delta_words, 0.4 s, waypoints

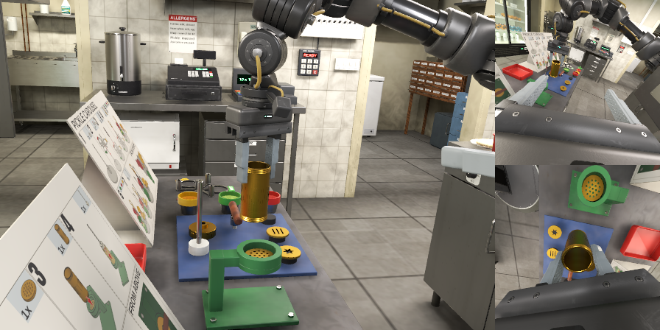R 28 235 729, 0 100 0, -83 0 -56, 49. L 267 101 437, -37 15 92, 92 -8 39, 110. Camera 431, 2 29 96, 100 -5 0

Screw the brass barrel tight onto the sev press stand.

R right 5 up 20 near 95 ccw 10 close 10 L near 1
